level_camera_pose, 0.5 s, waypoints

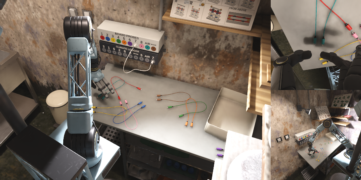R -299 1148 1131, -2 100 -8, 81 -3 -59, 24, tips 0 -25 158, 30 125 157, 0 23 160, -30 125 157. Base. Camera 1239, -1 72 70, 100 2 0
R425787533498600492581497441024t500500500i500500500m500500500r500500500 B500500500

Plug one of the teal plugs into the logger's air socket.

R431803541502600498579497439024
